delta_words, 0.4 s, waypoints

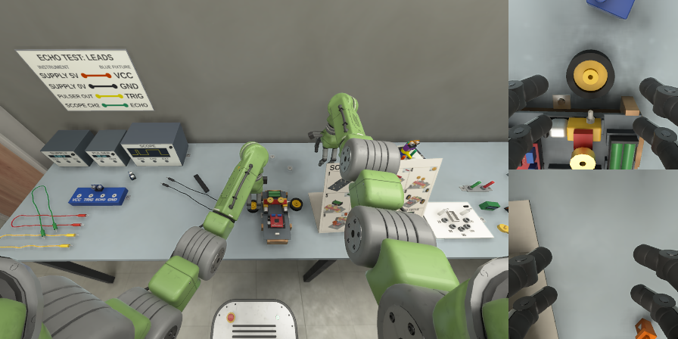R 300 650 582, 0 100 0, -1 0 100, 63, tips 19 -39 146, 18 39 147, -18 40 147, -18 -39 147. L -2 712 416, 0 100 0, 0 0 100, 70, tips 18 43 146, 18 -43 146, -18 -43 147, -18 43 147. Base. Head 0 52. Camera 1598, 0 79 62, 100 0 0

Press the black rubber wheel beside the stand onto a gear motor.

R right 1 down 1 away 1 tipaway 0 open 1t500500500i500500500m500500500r500500500 L left 4 down 10 near 4 tipaway 0 open 1t500500500i500499500m500499500r500500500 B500500500
